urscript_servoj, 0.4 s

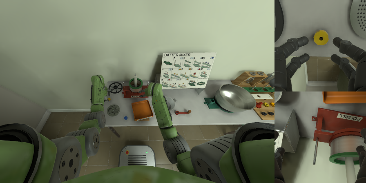R joints -16 -28 66 75 142 99 62, 547 -103 169, 52 0 -85, -18 98 -10, 126, tips 19 -81 142, 18 80 143, -18 80 143, -18 -80 143. L joints 11 23 12 62 139 120 128, 574 297 40, 0 0 -100, -100 -1 0, 43, tips 19 30 147, 18 -29 147, -18 -29 147, -18 30 147. Torso joints 832. Base. Head 0 55. Camera 106 0 808, 58 0 -82, 0 -100 0
servoj([-0.2741, -0.4955, 1.1568, 1.3072, 2.4723, 1.7267, 1.0894]) # right
rq_move(0) # right
set_thumb([0.019, -0.081, 0.142]) # right
set_index([0.018, 0.080, 0.143]) # right
set_middle([-0.018, 0.080, 0.143]) # right
set_ring([-0.018, -0.080, 0.143]) # right
servoj([0.1979, 0.4069, 0.2148, 1.0817, 2.4255, 2.0973, 2.2377]) # left
rq_move(167) # left
set_thumb([0.019, 0.030, 0.147]) # left
set_index([0.018, -0.029, 0.147]) # left
set_middle([-0.018, -0.029, 0.147]) # left
set_ring([-0.018, 0.030, 0.147]) # left
set_torso([0.832])
set_base([0.000, 0.000, 0.0000])
set_head([-0.0049, 0.9549])

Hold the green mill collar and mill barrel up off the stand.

servoj([-0.5117, -0.4076, 1.0179, 1.3566, 2.3392, 1.5068, 1.5574]) # right
set_thumb([0.019, -0.082, 0.142]) # right
set_index([0.018, 0.082, 0.142]) # right
set_middle([-0.018, 0.082, 0.142]) # right
set_ring([-0.018, -0.082, 0.142]) # right
set_ring([-0.018, 0.030, 0.146]) # left
set_base([0.000, 0.000, 0.0002])
set_head([-0.0035, 0.9550])
